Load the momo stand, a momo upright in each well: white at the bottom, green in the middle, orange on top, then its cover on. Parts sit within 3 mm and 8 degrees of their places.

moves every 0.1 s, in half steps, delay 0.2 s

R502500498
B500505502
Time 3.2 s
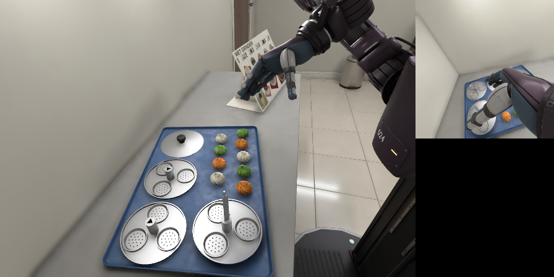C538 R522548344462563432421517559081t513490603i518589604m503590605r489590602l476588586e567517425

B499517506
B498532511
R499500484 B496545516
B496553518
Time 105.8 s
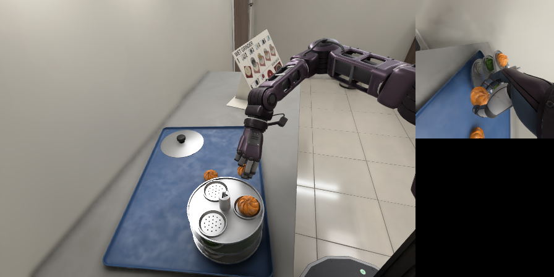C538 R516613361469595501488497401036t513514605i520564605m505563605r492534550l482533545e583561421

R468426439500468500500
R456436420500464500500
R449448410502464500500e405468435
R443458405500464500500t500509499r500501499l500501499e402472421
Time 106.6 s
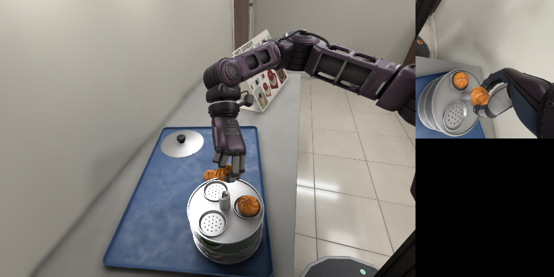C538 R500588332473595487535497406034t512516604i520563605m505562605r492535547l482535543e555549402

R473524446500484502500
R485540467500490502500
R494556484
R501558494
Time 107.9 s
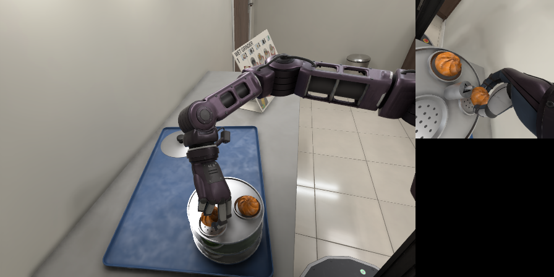C538 R492602317475595483549497413034t512516604i520563605m505562605r492535547l482535543e540558384

R502514498t500506499i500497500m500497499r500501500
R502508498t500502500i500499500m500499500
R502504498t500499500i500501500m500501500r500499500
Rt500497500i500503500m500503500r500499500
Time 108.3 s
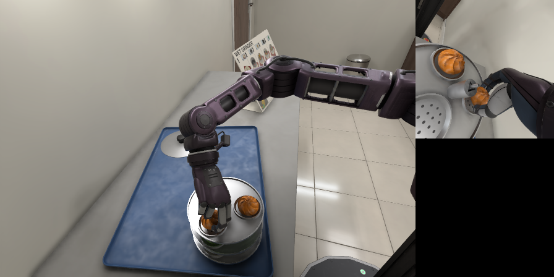C538 R491605317475595483549497413034t512516604i520563605m505562605r492536547l482535543e540558384

Rt500497500i500504500m500504500
hold
Ri500501500r500500502l500499502
Rr500499505l500498505
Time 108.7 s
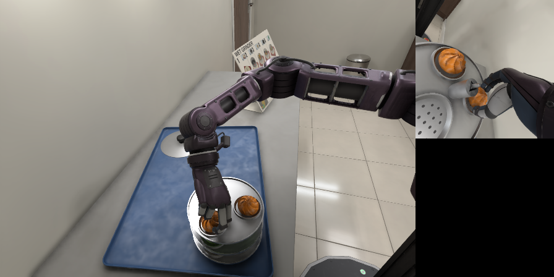C538 R491605317475595483549497413041t512512604i520567605m505566605r492535547l482535543e540559384

R502494498l500499504
R502484498
R500470502500502500500t500493500i500507500m500507500r500500502l500500501
R499456506500508500500r500500502l500500501
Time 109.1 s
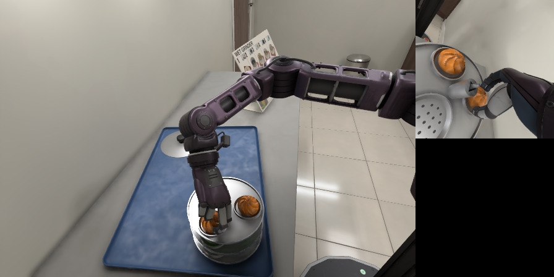C538 R491604317475595483549497413042t512512605i520567605m505567605r492534552l482533547e540559384

R494450519500512500500
R488456537500516502500r500500502l501500501e514474521
R484468560500520502500l501499502e523480534
R484480582500526500500l500500501e533488547
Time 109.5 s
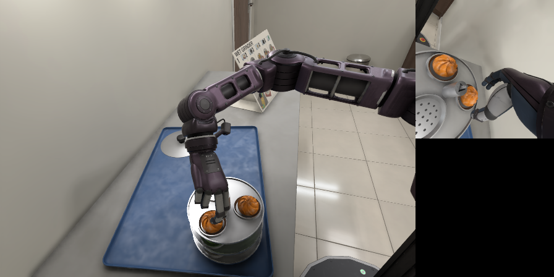C538 R490596320474595484544497410055t512505605i520573605m505573605r492534554l481533548e541555385

R485494596500532500500r500500501l500500501e539496554
R488508604500536502500l500500501e542506558
R492522603500538502500e546510558
R496532601500540500500e550514555
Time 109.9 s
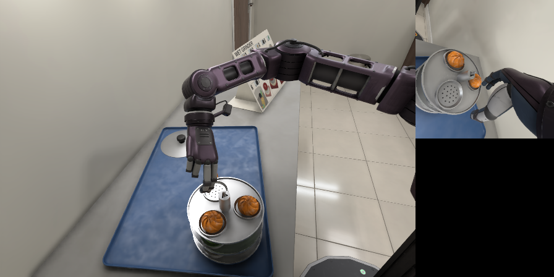C538 R486593338471595489525497403056t512505605i520573605m505573605r492534555l482533549e547552394

R499544597500538500500e551518551
R505556590500536502500
R510568581500536502500
R515578571502532502500
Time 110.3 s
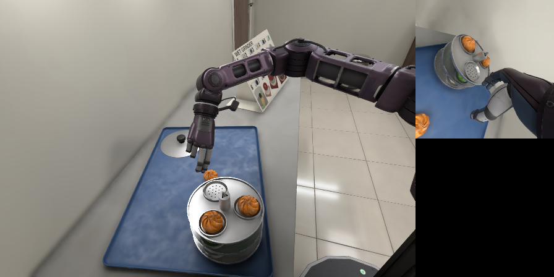C538 R485601359468595497498496400056t512505605i520573605m505573605r492534556l482533550e557555405

R515580555502526502500
R516576537500520500500e526526518
R512562521500512500500e513520509
R509542509e504514504
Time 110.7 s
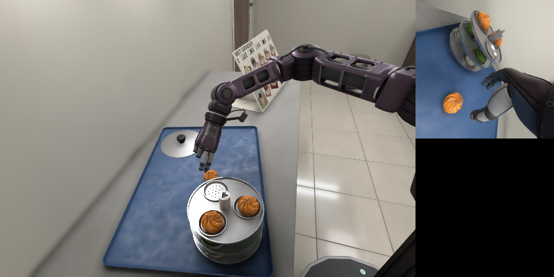C538 R488617373468595504477497403056t512505605i520573605m505573605r492534556l482533550e566561413

R504524504
hold
R502500498
hold
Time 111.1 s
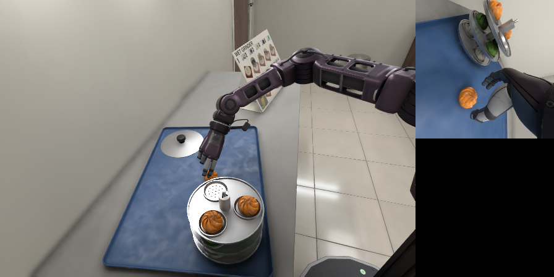C538 R489625375468595506473497404056t512505605i520573605m505573605r492534556l482533550e568565414

hold
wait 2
R502514496
R504532496
R504542496
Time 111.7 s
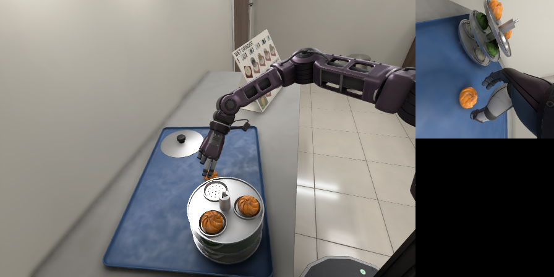C538 R489625375468595506473497404056t512505605i520573605m505573605r492534556l482533550e568565414

R502538496t500506500i500494500m500494500
R502524496t500512500i500488500m500488500
R502508498i500488500m500488500
Rt500511500i500488500m500488500
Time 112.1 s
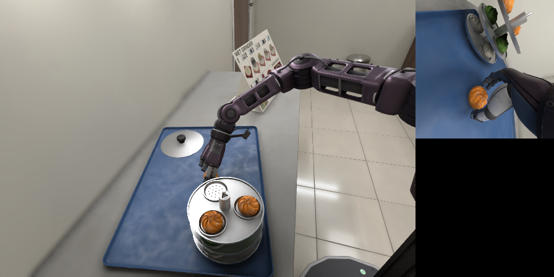C538 R489633375468595505474497404051t512507605i520571605m505571605r492534556l482533550e567568413

Rt501502500i500499500m500500499
Rt501508499i499499499m500499499r500500498l500500498
Rt502510498l501500498
Rt501511498i499495499m500495499r500500497
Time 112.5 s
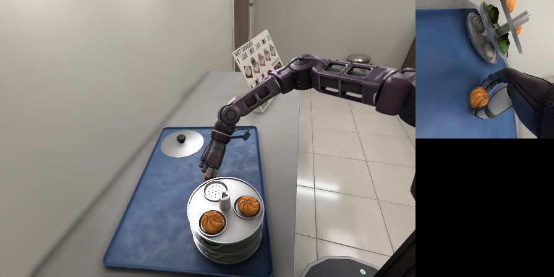C538 R489633375468595505474497404040t512511605i520564606m506564606r492534556l482533550e567569413

R500494498l501501498
R502486498500502500500t500508499i500493499r500500498
R502468496500506500500r500500498l500500498
R501448494500512500500r500500498l500500498
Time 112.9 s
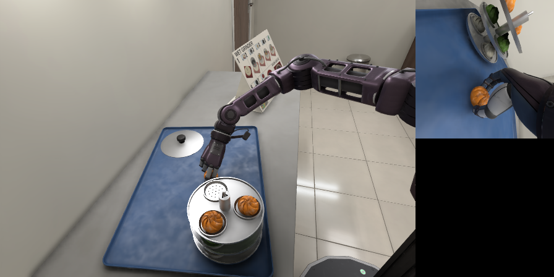C538 R489633375468595506473497404038t513514604i520565605m506564605r492534553l483533547e567569413

R501426486500520500500
R504410476500528500500i499496500r500500498l500500498e515436507
R506406463500534500500e508426499
R508410453500536500500t500509499i499495500m499495499r500500498l500501498
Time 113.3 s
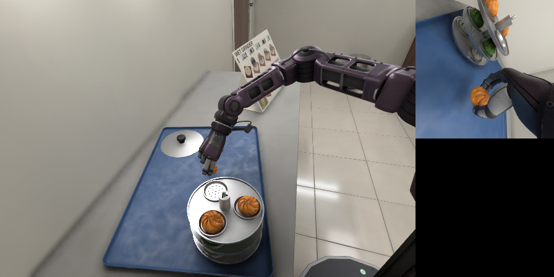C538 R489621373469595509463497407036t513514604i520563605m506563605r492534551l482533545e568564414

R508424441500536500500
R509440431500536500500
R512458420500536500500i500495499m500496499r500501499l500501499
R513474410500536500500
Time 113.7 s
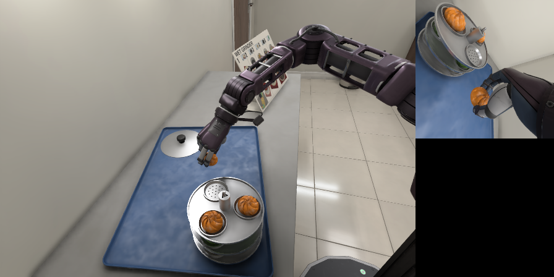C538 R491604364472594516442497419035t512514604i520563605m505562605r492534549l482534543e569549413

R511488407500532500500
R508500415498526500500
R506506435498518500500t501509499r499501499
R506508457498510500500e473494470
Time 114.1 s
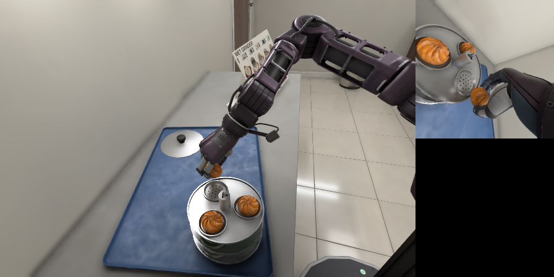C538 R493600346476594523425497434035t512515604i520562605m505562605r492534548l482535543e561541405

R504506478t501507499i500496499m500497499
R503502490500502500500t500506500i500497500m500498500r500501500l500500501
Rr500500501
Rl500499502
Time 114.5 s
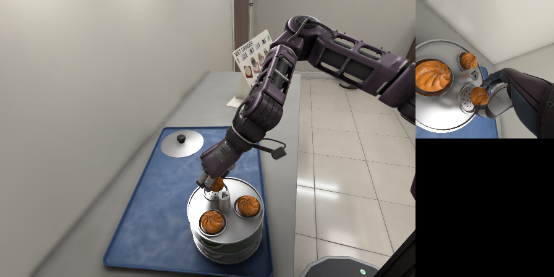C538 R494602339478595524420496440034t512515604i520562605m505561605r491535547l482535543e554540398

Ri499496499r500500501
hold
R502506498
R502512498
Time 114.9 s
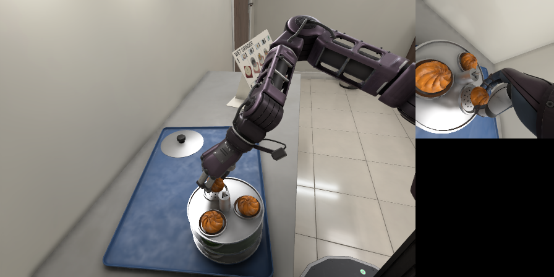C538 R494602339478595524420497440035t512515605i520563605m505562605r491535548l481534544e554540398

R502516498
R500514498t501504499i500497500m500498499
R500508496t500502500i500499500m500499500
R502504498t500499500i500501500m500501500
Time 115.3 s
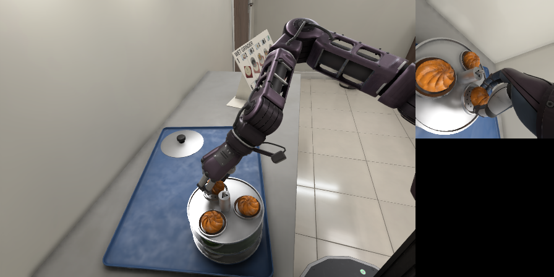C538 R494604339478595524420497440035t512515605i520563605m505562605r491535549l481534544e554542398

Rt500497500i500503500m500504500
R502500498t500496500i500504500m500505500
hold
Rt500498500r500500502l500499502
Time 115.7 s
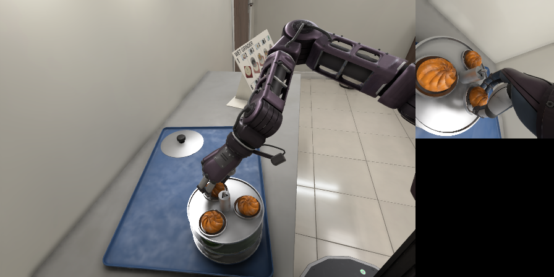C538 R494605339478595524420497440039t512513605i520565605m505564605r491535549l481534544e553543398

Rt501500500m500501500l501499503
R502494498r500497503l500500503
R502486498t501501500r500498503l500500502
R499484506t500497500i499504500m500504500r500499503
R492488521r500500502l500500501
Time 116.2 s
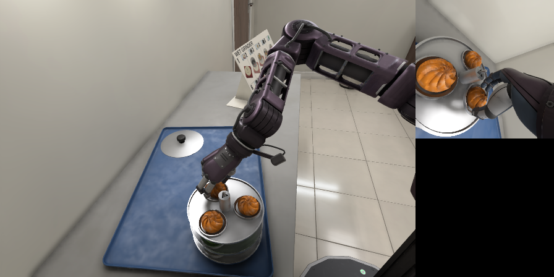C538 R494605338478595524420497440044t512510605i520567605m505567605r492535551l482533547e553542398

R482496544r500500502l501500501
R472500565i500501500r500500502
R466504584l501500501
R461510594e529510529
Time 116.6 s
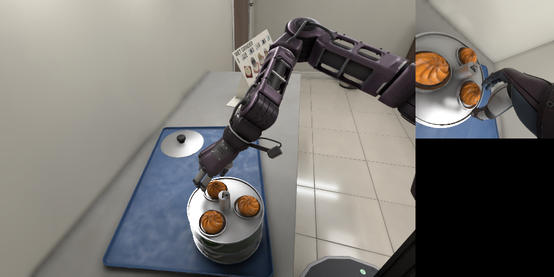C538 R492603343478595524420497440050t512508605i520571605m505570605r492533554l482533548e556542400

R459516600e525522528
R461518600500504500500l500499501e519536526
R462524602502510500500e514534521
R462526602502518502500e507524511
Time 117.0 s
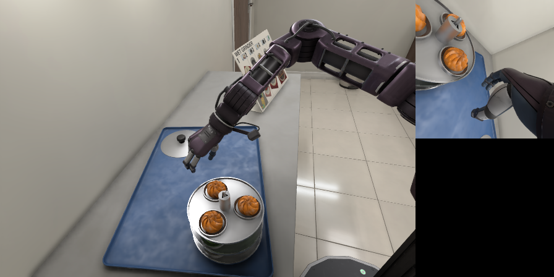C538 R484605362478595524420497440051t512508605i520571605m505571605r492533555l482533549e561545406

R463528600502526502500e500518504
R463528598502530502500
R463528600504534502500
R461528600504534504500
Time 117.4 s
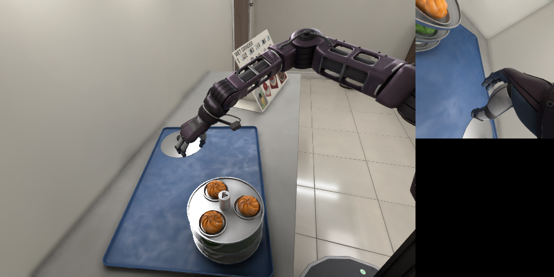C538 R475611386482595527412497452051t512508605i520571605m505571605r492533555l482532550e562552409

R461528598504534504500
R461528598504534502500
R464524590502528502500
R467522579502522502500
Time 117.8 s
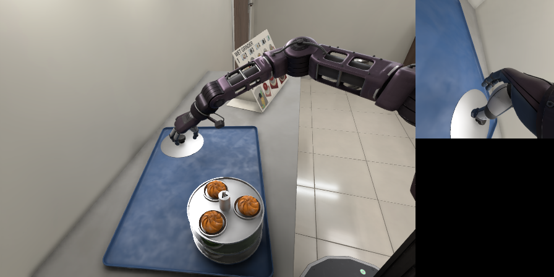C538 R468616405487594532404496471051t512508605i520571605m505571605r492533555l482532550e559556407

R474516561502514502500
R484512538
R492506519502502500500
hold
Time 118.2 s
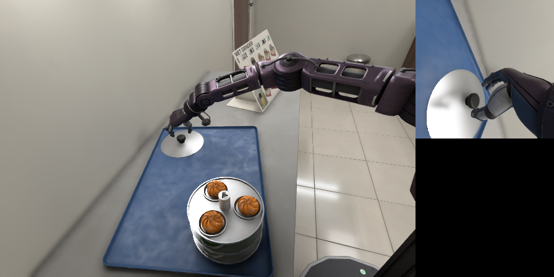C538 R462621422492594534401496487051t512508605i520571605m505571605r492533555l482532550e552564401

hold
hold
hold
hold
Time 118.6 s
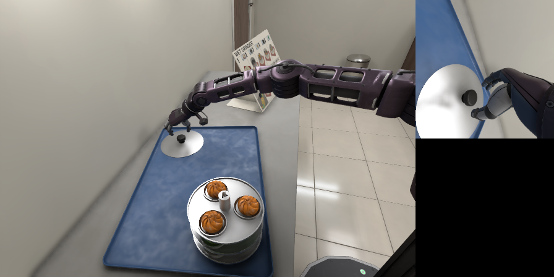C538 R460622424493593535401497488051t512508605i520571605m505571605r492533555l482532550e550567398

hold
R504496496
hold
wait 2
R502512498
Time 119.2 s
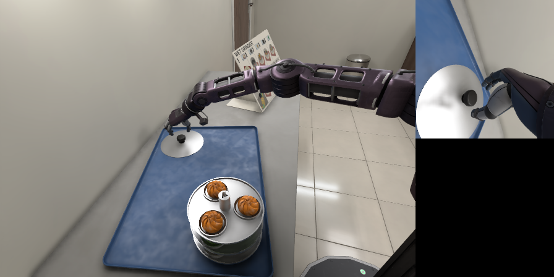C538 R461622424492593535401497488051t512508605i520571605m505571605r492533555l482532550e550566399

R502526498t501504500i500494500m500494500
R502534496t501510500i500488500m500488500
R502532498t500510500i500488500m500488500
R502520498t500511500i500487500m500488500
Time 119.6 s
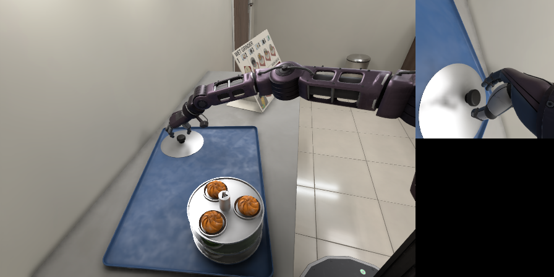C538 R460626424492593535401497488046t512509605i520568606m505568605r492533555l482532550e550568398

R502508498t500511500i500494500m500495500
Rt500502499i500499499m500499499
R504504498t501507498i499498499m500498499r500500499l500501499
Rt502511497i499495498m500495498r500500497l501500498
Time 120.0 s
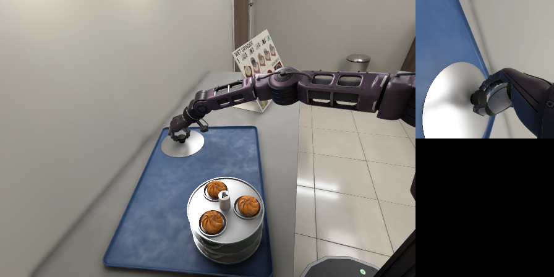C538 R460629424492593535401497488029t512516606i520558606m505558606r492533555l482532550e549571397

Rt502513497i499494499
Rt502513498i499493499m500493498l501500498
Rr500500498l501500498
Rr500500498
R502496498t503513497r500500498l500500498
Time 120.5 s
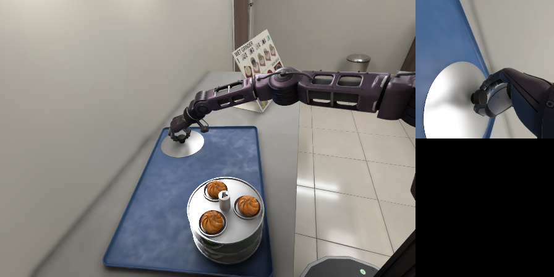C538 R460630424492593535401496488028t512517605i520558606m505558605r492533552l483533547e549572397

R502486498
R506466495500496500500m500494498r500500498l500500498e510472515
R509438487500490502500e519454528
R515420470500482502500e530444535
R521410452500476500500t500513497i500492498r500501498l500501499e540442538
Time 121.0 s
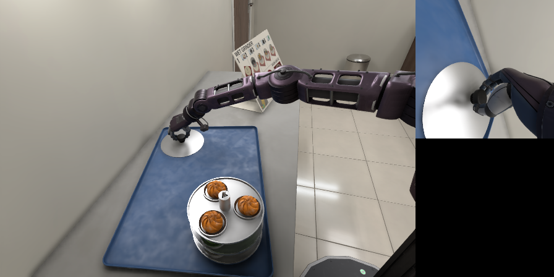C538 R461626424492593535401497486028t514517604i520559606m505558605r492533550l482533545e551566400

R528412435500470500500e540442536
R531416425500468500500e541452532
R534424416500464500500e539462526
R536432410500462498500e532470519
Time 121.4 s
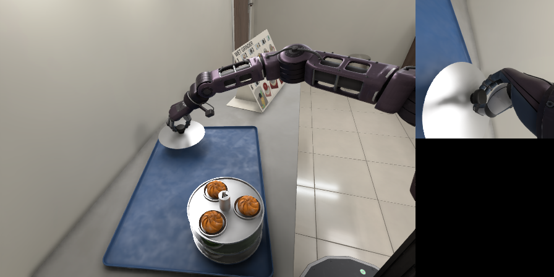C538 R464611415486593534404496471028t513517604i520558606m505558605r492534548l482534544e557557405

R537438406500462498500r500501499l500501499e528478515
R537446404500460498500e521480510
R537452404498460500500e515482507
R537458404498460500500
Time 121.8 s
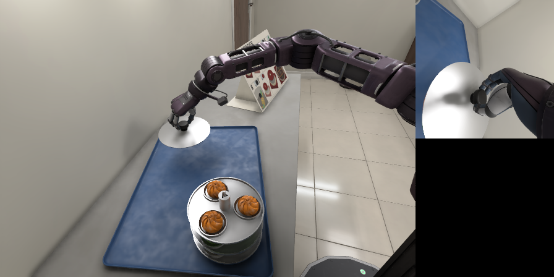C538 R470597398478593529415497448028t513517604i521558606m505558605r492534548l482534544e564550410

R539464402500460500500r499501500
R541468400500458498500
R540474398500460498500
R542478395500460500500e491488491
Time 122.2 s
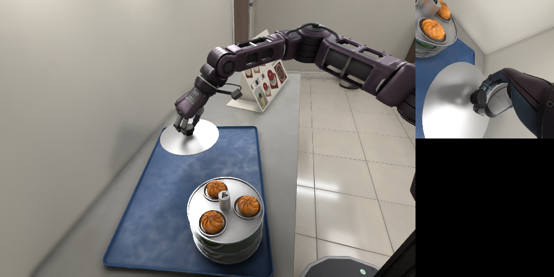C538 R477588379471593522433496426028t513517604i521558606m505558605r492535547l482535543e566547411

R544484393500460500500e487488487
R546490393498462498500e482490484
R546496393498464498500e480492482
R546502395500468500500
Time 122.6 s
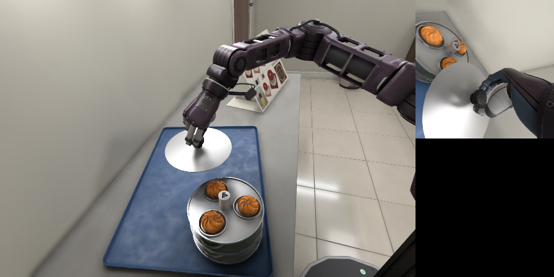C538 R486584358466593514456497410028t513517604i521558606m505558605r491536547l482535543e565545409

R547506403500472500500
R542510416500476500500
R532510437498484500500
R524510457498490500500
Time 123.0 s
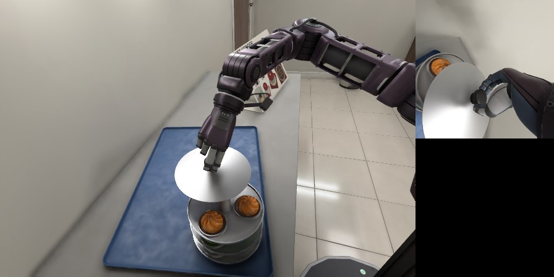C538 R495584337464593506478497403028t513517604i521558606m505558605r491536547l482535543e560543404

R514506477500494500500
R507502489
hold
hold
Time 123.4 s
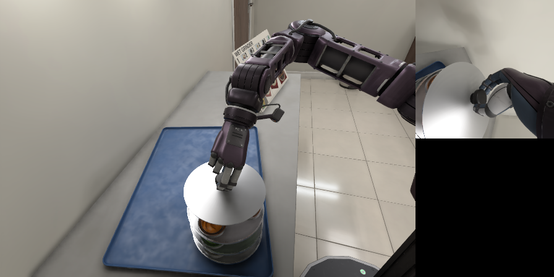C538 R500587327464593502486497401028t513517604i521558606m505558605r491536547l482535543e557543402

hold
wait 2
R500500498
hold
hold
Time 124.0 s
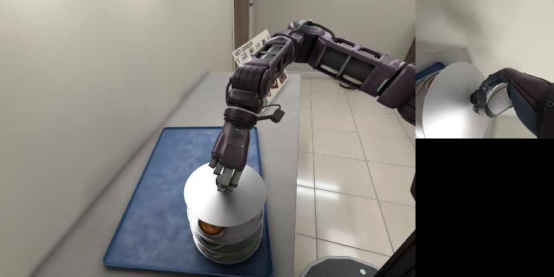C538 R500587327464593502486497401028t513517604i521558606m505558605r491536547l482535543e557543402

hold
R502500498500500498500
R500504498498500496500
R498508498498500496500e498504500
R500510498
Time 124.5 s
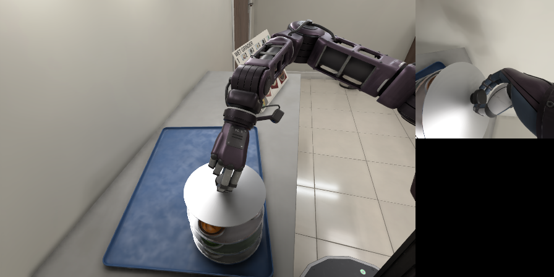C538 R499587327465594502486497401028t513517604i521558606m505558605r491536547l482535543e556544402

R502510498
R504510498
R502510498
R502512498
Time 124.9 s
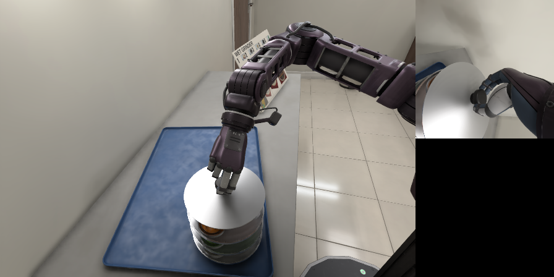C538 R499589327466594501486496401028t513517604i521558606m505558605r491536547l482535543e556545402

R502508498
hold
R502500498
hold
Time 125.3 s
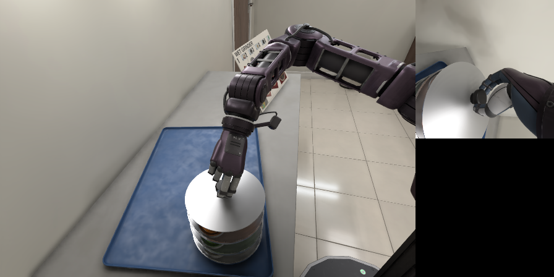C538 R499592327466594501486496401028t513517604i521558606m505558605r491536547l482535543e556546402

hold
Rt501510498i498494498m500496498
R502496498t500503500i499498500m500498500
Rt500499500i500501500m500501500
R502494498t500497500i501503500m500503500
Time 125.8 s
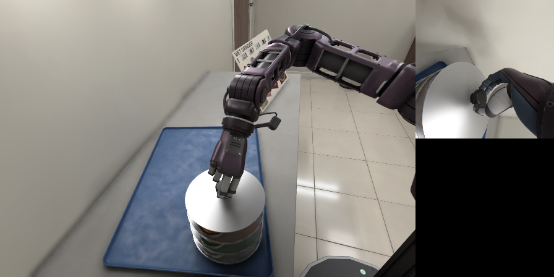C538 R499592327466594501486496401028t513517604i520558605m506558605r491536547l482535543e556546402

R502488498t500495500i501505500m500505500
R504478500t500486500i500516500m500516500r500500503l500500502
R508460499t500490500i499513500m500513500r500499503l500499503
R516444500t500494500r500500504l501498505e514472503
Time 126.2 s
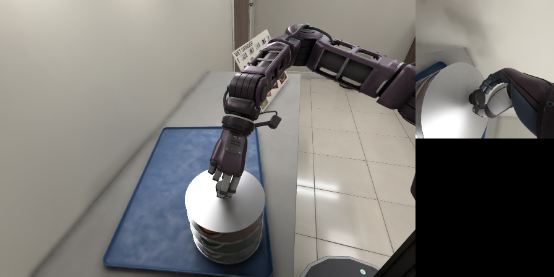C538 R499591327466594501486496401034t513514605i521561606m506561605r491536547l482535543e556545402

R528434503r500500503e523468508
R541438506r500500503l500500502e530472515
R551444507l500500501e534476519
R555452509r500500502l500500501
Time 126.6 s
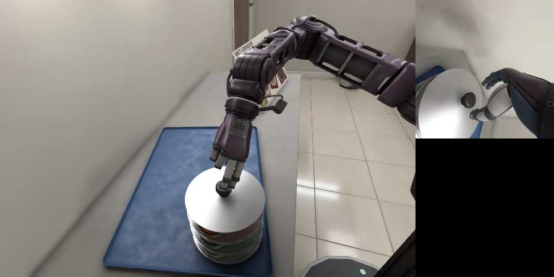C538 R502581328466594501486496401056t513505605i520574606m506573605r491535551l482533547e559541403

R547464506
R532476503l500500501
R516488500l500500501
Rr500499501
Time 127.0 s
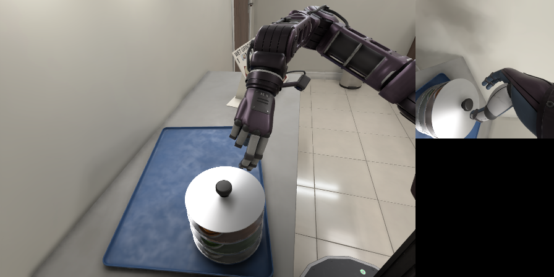C538 R512571330465594501486496401056t513505605i520574606m506573605r491535554l482533549e565537406

Rl501500501
hold
hold
hold
